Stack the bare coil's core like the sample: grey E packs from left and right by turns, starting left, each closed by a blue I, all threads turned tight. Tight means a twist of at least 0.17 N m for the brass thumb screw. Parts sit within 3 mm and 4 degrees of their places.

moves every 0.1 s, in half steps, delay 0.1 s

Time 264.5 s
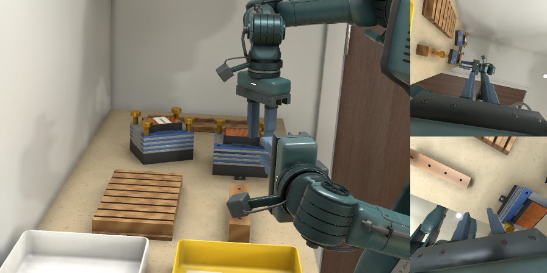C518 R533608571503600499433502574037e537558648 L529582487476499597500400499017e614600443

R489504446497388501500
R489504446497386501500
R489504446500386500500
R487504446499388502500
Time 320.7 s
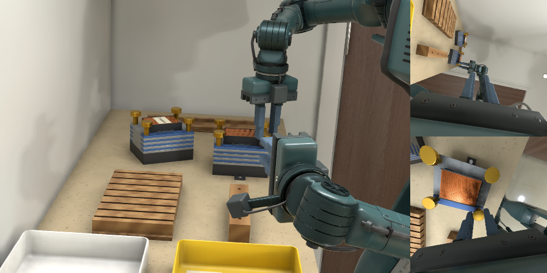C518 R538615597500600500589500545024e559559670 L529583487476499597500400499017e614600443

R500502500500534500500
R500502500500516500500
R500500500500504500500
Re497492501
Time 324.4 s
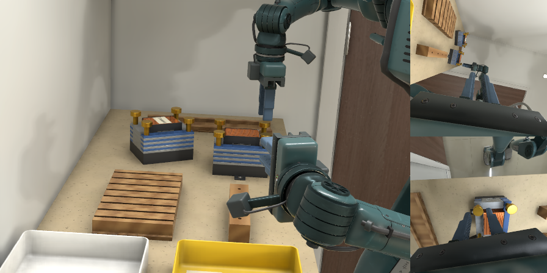C518 R539610617500600500526500403034e578546681 L529582487476499597500400499017e614600443

R500520500500426500500
R500514500500462500482
R500506500500528500500
R500502500500588500500
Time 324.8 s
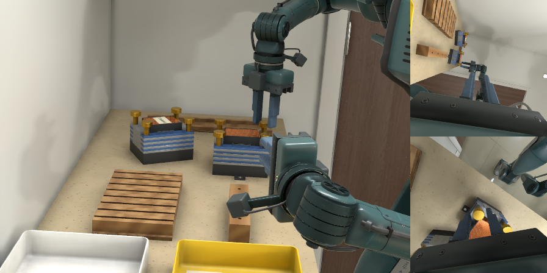C518 R538615617500600500569500428028e577547680 L529582487476499597500400499017e614600443

R502500501500614500500
R502500501500620500500e501494503
R500500500500622500500
R500500500500620500500
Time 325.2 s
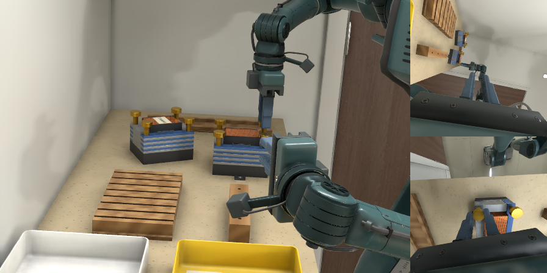C518 R538615617500600500504500400024e578547680 L529583487476499597500400499017e614600443

R500500500500622500500
R500500500501620498500
R500500500500620500500
R500500500500620500500
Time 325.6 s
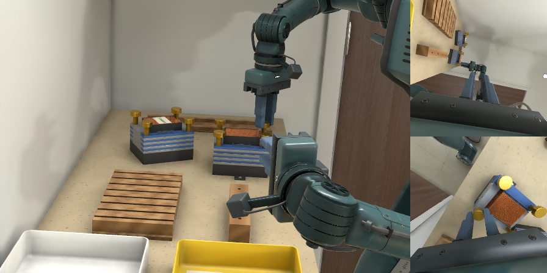C518 R538615617500600500425500434024e578547680 L529582487476499597500400499017e614600443

R500500500500622500500
R500500500500622500500
R500500500500622500500
R500500500500622500500
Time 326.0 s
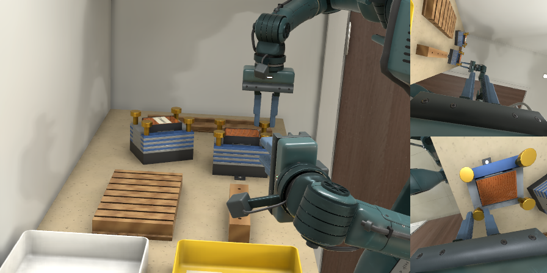C518 R538615617500600500401500516024e578547680 L529582487476499597500400499017e614600443

R500500500500620500500
R500500500498622499500
R500500500498620499500e498496499
R500500500500620500500
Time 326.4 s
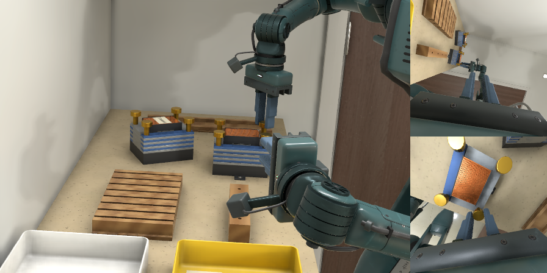C518 R539615617500600500451500587024e578548680 L529582487476499597500400499017e614600443

R500500500500622500500
R500500500500620500500
R500500500500620500500
R500500500500620500500
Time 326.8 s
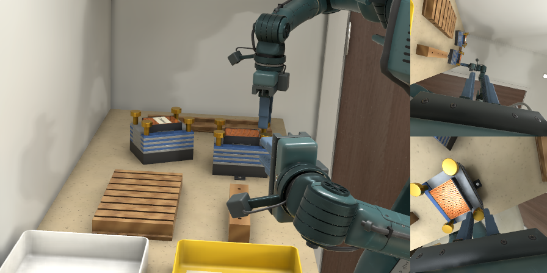C518 R539615617500600500537500593024e578548680 L529582487476499597500400499017e614600443

R500500500500622500500
R500500500500622500500
R500500500500620500500
R500500500500612500500
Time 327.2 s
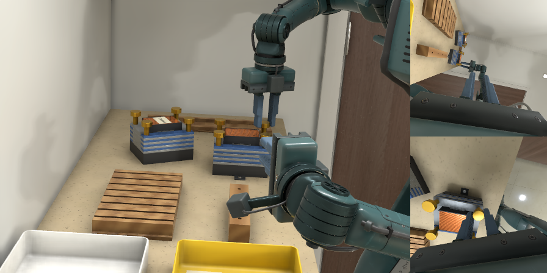C518 R538615617500600500596500529024e578548680 L529582487476499597500400499017e614600443

R500500500500572500500
hold
hold
hold
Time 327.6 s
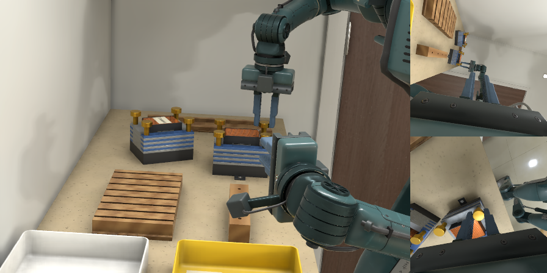C518 R538615617500600500597500476024e578548680 L529582487476499597500400499017e614600443

R500500500500450500510
R500500500500400500507
R500500500500382500500
R502500501500382500500
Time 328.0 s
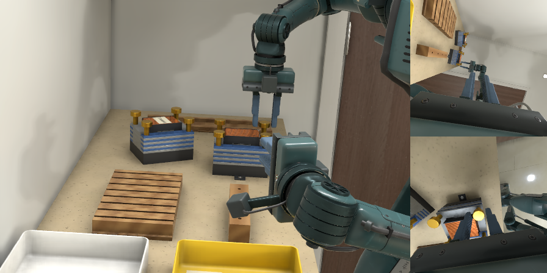C518 R538615617500600500597500522031e578548680 L529582487476499597500400499017e614600443

R502500501500378500500
R500500500500380500500
R500500500500378500500
R500500500500378500500
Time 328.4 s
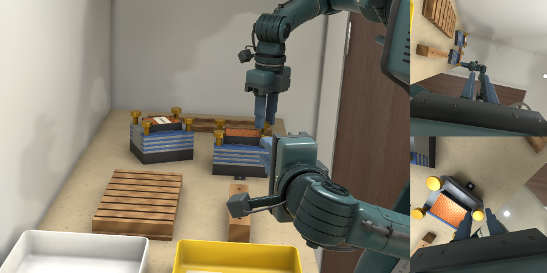C518 R539615617500600500554500584031e578548680 L529582487476499597500400499017e614600443

R500500500500378500500
R500500500500380500500
R500500500500380500500
R500500500500378500500
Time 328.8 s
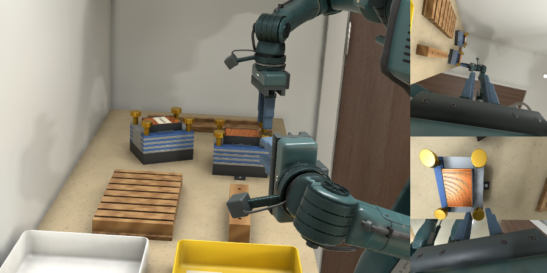C518 R539615617500600500468500595031e578548680 L529582487476499597500400499017e614600443

R500500500500380500500
R500500500500380500500
R500500500500378500500
R500500500500380500500
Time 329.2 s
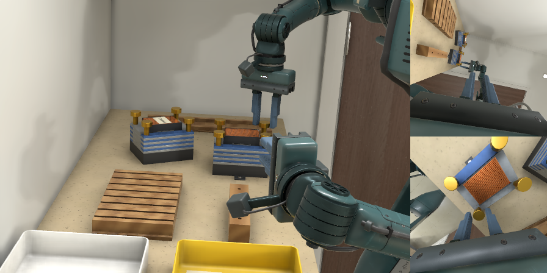C518 R539615617500600500406500534031e578548680 L529582487476499597500400499017e614600443

R500500500500380500500
R499500502499380502500e497492498
R499500502499378502500
R500500500499378502500
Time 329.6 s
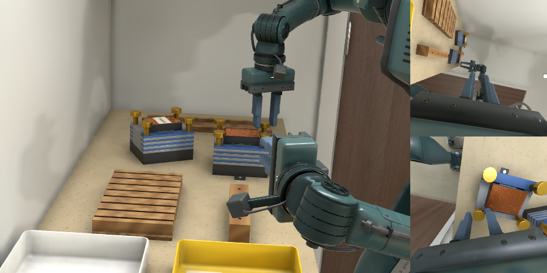C518 R539615617501600500414500448031e578548680 L529582487476499597500400499017e614600443

R501502498500378500500
R500500500500380500500
R500500500500380500500
R500500500500380500500
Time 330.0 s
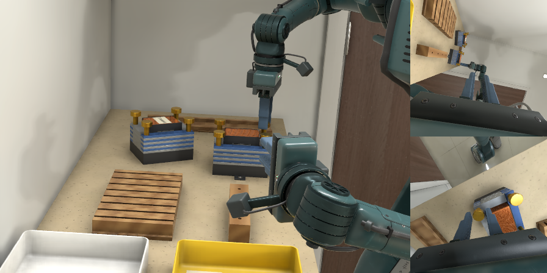C518 R539615617500600500498500400031e578548680 L529583487476499597500400499017e614600443

R500500500499380502500
R500500500499396502485
R500500500500478500500
R500500500500568500500
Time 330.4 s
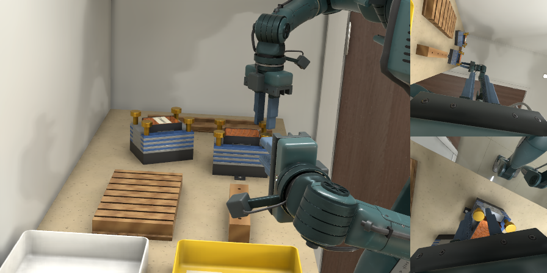C518 R539615617500600500566500425026e578548680 L529582487476499597500400499017e614600443

R500500500500614500500
R500500500500622500500
R500500500500620500500
R500500500500620500500
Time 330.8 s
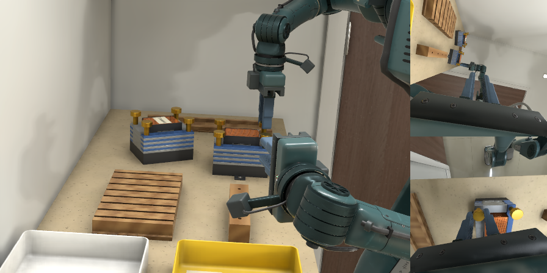C518 R539615617500600500495500400024e578548680 L529582487476499597500400499017e614600443

R499500502500620500500
R499500502500622500500
R499500502500622500500
R499500502500622500500
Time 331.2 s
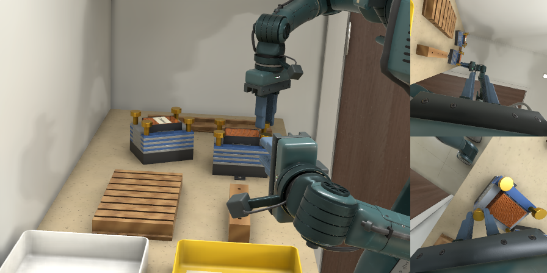C518 R539615617500600500426500432024e578548680 L529583487476499597500400499017e614600443

R499500502500622500500e497494501
R499500502500622500500
R501500503501620498500
R501500503501620498500
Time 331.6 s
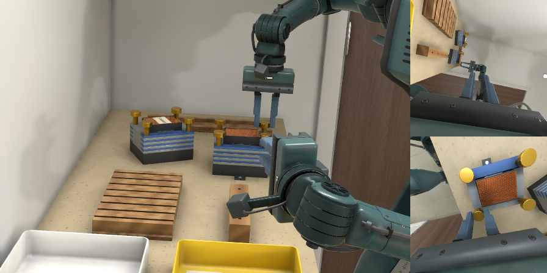C518 R538615617500600500401500516024e578548680 L529583487476499597500400499017e614601443

R501500503501622498500
R502500501500622500500
R502500501500620500500
R502500501500620500500
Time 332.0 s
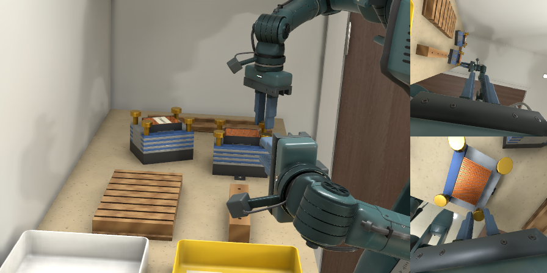C518 R538615617500600500451500587024e578548680 L529582487476499597500400499017e614601443

R502500501498622499500
R502500501499622497500
R502500501499622497500
R503500499500620500500
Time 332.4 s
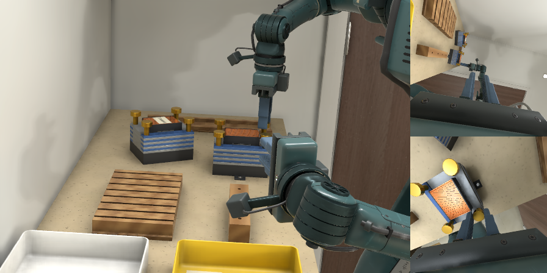C518 R538615617500600500537500593024e578548680 L529583487476499597500400499017e614601443

R503500499500620500500
R503500499500622500500
R501500498500622500500
R501500498500614500500
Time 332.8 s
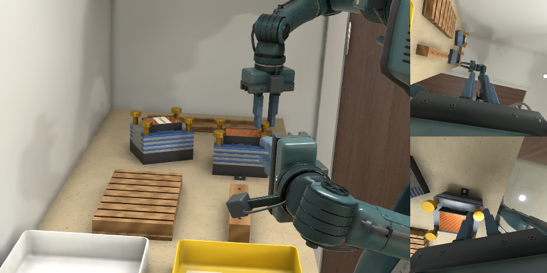C518 R538615617500600500595500530024e578549680 L529583487476499597500400499017e614601443

R501500498500572500500
hold
hold
hold
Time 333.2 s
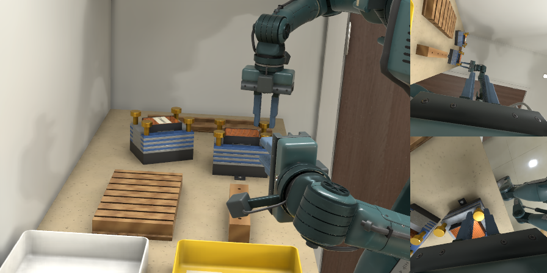C518 R539615617500600500597500476024e578549680 L529582487476499597500400499017e614601443

R500500500498450499510e498494499
R500500500498400499507
R500500500500380500500
R500500500500380500500
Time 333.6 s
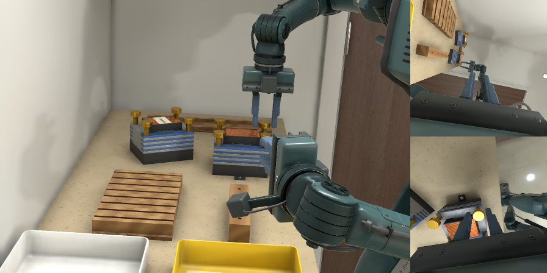C518 R539615617500600500598500522031e578548680 L529582487476499597500400499017e614600443

R500500500500378500500
R500500500500380500500
R500500500500378500500
R500500500500378500500
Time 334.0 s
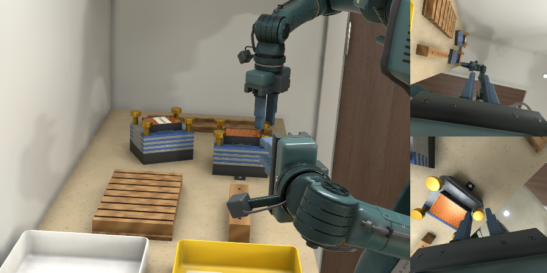C518 R539615617500600500554500584031e578549680 L529583487476499597500400499017e614600443

R500500500500378500500
R500500500500378500500
R500500500500380500500
R500500500500380500500
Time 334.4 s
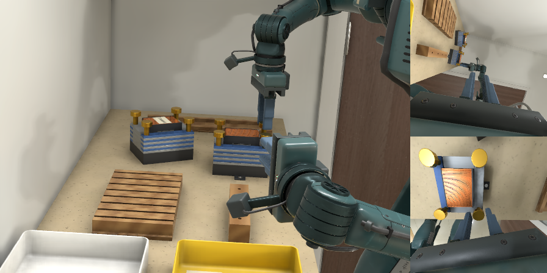C518 R539615617500600500468500595031e578549680 L529582487476499597500400499017e614600443

R500500500500378500500
R500500500500380500500e496492500
R500500500500378500500
R497498501500380500500
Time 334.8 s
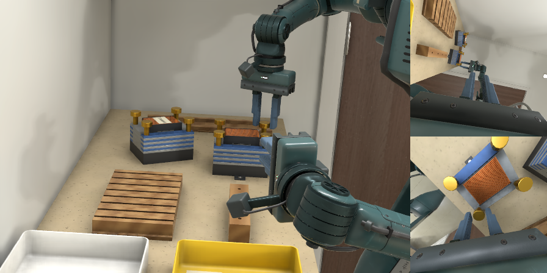C518 R539615617500600500406500534031e578548680 L529582487476499597500400499017e614600443

R500500500500378500500
R500500500500380500500
R502500501500378500500
R500500500500380500500
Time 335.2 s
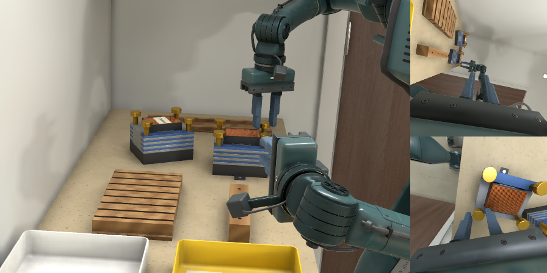C518 R538615617500600500415500448031e577548680 L529582487476499597500400499017e614600443

R500500500500380500500
R500500500500380500500
R500500500500378500500
R500500500500378500500
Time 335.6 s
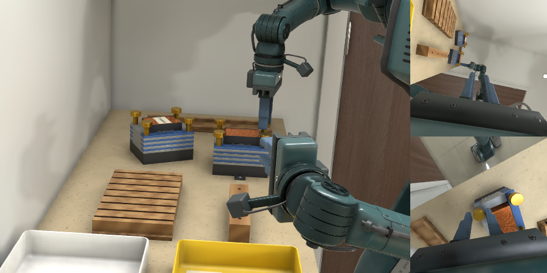C518 R539615617500600500486500401031e578548680 L529583487476499597500400499017e614600443

R500500500498378499500
R500500500498396499485
R500500500500480500500
R500500500500566500500
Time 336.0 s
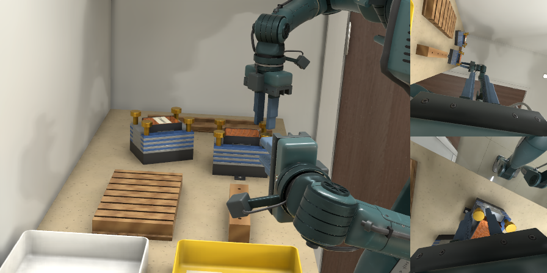C518 R539615617500600500565500424029e578548680 L529582487476499597500400499017e614600443

R500500500500612500500
R500500500500622500500
R500500500500620500500
R500500500500622500500
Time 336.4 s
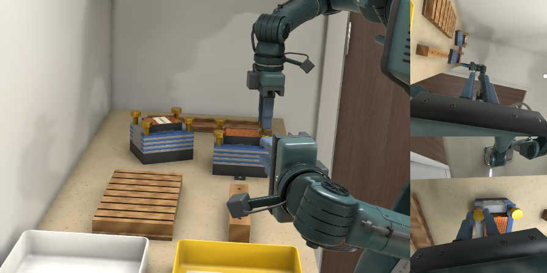C518 R539615617500600500506500400024e578548680 L529582487476499597500400499017e614600443

R500500500500620500500
R500500500500620500500
R500500500501620498500e496494502
R500500500501622498500
